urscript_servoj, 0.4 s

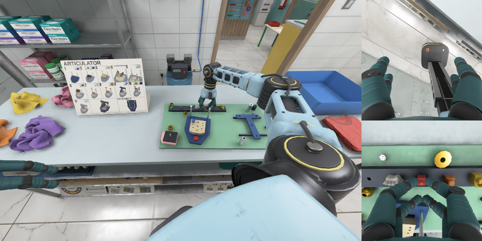R joints 73 62 -84 64 -89 85 -55, 491 -469 43, -12 8 -99, -55 -83 0, 10, tips 18 -13 131, 19 13 132, -19 9 129, -19 -7 129. L joints 125 65 -100 128 -65 98 -27, 350 216 275, 0 0 -100, 0 -100 0, 112, tips 19 66 131, 19 -66 131, -19 -66 131, -19 66 131. Torso joints 738. Base. Head -33 50. Camera 118 -43 574, 54 -35 -76, -55 -84 0
servoj([1.2757, 1.0899, -1.4656, 1.1215, -1.5464, 1.4823, -0.9653]) # right
rq_move(231) # right
set_thumb([0.018, -0.013, 0.131]) # right
set_index([0.019, 0.013, 0.132]) # right
set_middle([-0.019, 0.009, 0.129]) # right
set_ring([-0.019, -0.007, 0.129]) # right
servoj([2.1765, 1.1336, -1.7493, 2.2291, -1.1413, 1.7091, -0.4670]) # left
rq_move(0) # left
set_thumb([0.019, 0.066, 0.131]) # left
set_index([0.019, -0.066, 0.131]) # left
set_middle([-0.019, -0.066, 0.131]) # left
set_ring([-0.019, 0.066, 0.131]) # left
set_torso([0.738])
set_base([0.000, 0.000, 0.0000])
set_head([-0.5803, 0.8677])

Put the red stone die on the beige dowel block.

servoj([1.2957, 1.1006, -1.4592, 1.1378, -1.5481, 1.5082, -0.9580]) # right
rq_move(255) # right
set_thumb([0.018, -0.004, 0.127]) # right
set_index([0.019, -0.002, 0.125]) # right
set_middle([-0.019, 0.002, 0.126]) # right
set_ring([-0.019, 0.000, 0.126]) # right
set_base([0.000, 0.000, 0.0002])
